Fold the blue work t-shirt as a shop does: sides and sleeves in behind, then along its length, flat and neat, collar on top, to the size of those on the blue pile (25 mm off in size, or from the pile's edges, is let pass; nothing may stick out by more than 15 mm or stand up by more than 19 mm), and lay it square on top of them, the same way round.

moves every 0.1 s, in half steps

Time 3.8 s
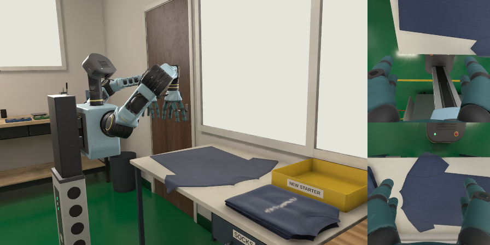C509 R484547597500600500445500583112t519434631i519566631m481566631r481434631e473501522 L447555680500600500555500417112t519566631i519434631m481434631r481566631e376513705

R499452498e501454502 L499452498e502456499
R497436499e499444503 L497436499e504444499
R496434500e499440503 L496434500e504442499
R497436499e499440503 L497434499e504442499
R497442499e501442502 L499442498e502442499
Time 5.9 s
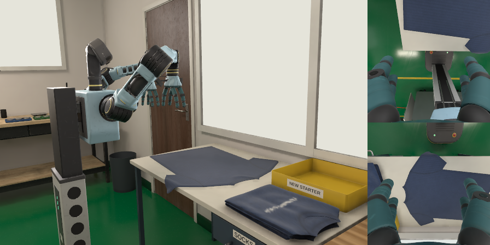C509 R484531597500600500445500583112t519434631i519566631m481566631r481434631e473483522 L447537679500600500555500417112t519566631i519434631m481434631r481566631e376496705

hold
hold
hold
hold
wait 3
R502498497
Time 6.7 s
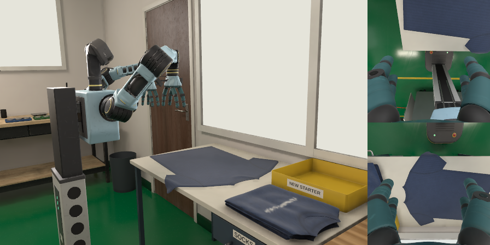C509 R484531597500600500445500583112t519434631i519566631m481566631r481434631e473483522 L447537679500600500555500417112t519566631i519434631m481434631r481566631e376496705

R509500489501502498500
R520500480502504497500e494504484
R532502469505508496500e487506472
R543504456506510494500e482508462
R553508444508512495500e478516452
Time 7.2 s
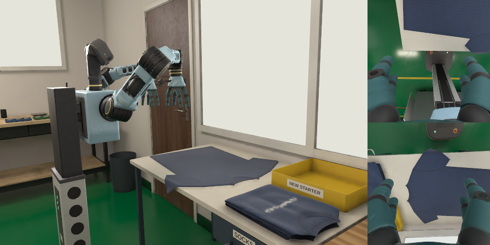C509 R490531592502600503448498586112t519434631i519566631m481566631r481434631e471485517 L447537679500600500555500417112t519566631i519434631m481434631r481566631e376496705

R561512432509512494500e477524444
R566520421512512496500e475532436
R566528414514512497500e474542430
R564540410516510498500e474552430
R557556413516506501500e477564433
